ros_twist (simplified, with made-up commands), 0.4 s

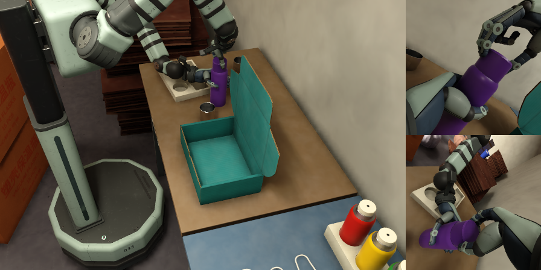R 486 -154 928, 16 -2 -99, 25 97 2, 44, tips 11 10 105, 20 66 105, 5 67 105, -8 36 47. L 487 -177 845, 6 -100 -3, -100 -6 -2, 38, tips 13 -14 103, 17 -66 104, 4 -63 104, -10 -66 101. Base. Camera -126 -1094 1673, 36 61 -71, 87 -50 1

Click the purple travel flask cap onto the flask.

right_twist: {linear: {x: -0.001, y: 0.001, z: 0.007}, angular: {x: 0.00, y: 0.00, z: 0.00}}
right_gripper: {position: 0.028}
right_thumb: {thumb_x: -0.008, thumb_y: -0.052, thumb_z: 0.029}
right_index: {index_x: 0.004, index_y: 0.031, index_z: 0.011}
right_middle: {middle_x: -0.001, middle_y: 0.024, middle_z: 0.010}
right_ring: {ring_x: 0.000, ring_y: 0.000, ring_z: 0.000}
left_twist: {linear: {x: 0.000, y: -0.001, z: 0.000}, angular: {x: 0.00, y: 0.00, z: 0.00}}
left_gripper: {position: 0.041}
left_thumb: {thumb_x: 0.000, thumb_y: 0.049, thumb_z: 0.009}
left_index: {index_x: -0.003, index_y: -0.028, index_z: 0.003}
left_middle: {middle_x: 0.000, middle_y: -0.017, middle_z: 0.004}
left_ring: {ring_x: 0.000, ring_y: -0.015, ring_z: 0.002}
cmd_vel: {linear: {x: 0.000, y: 0.000}, angular: {z: 0.000}}
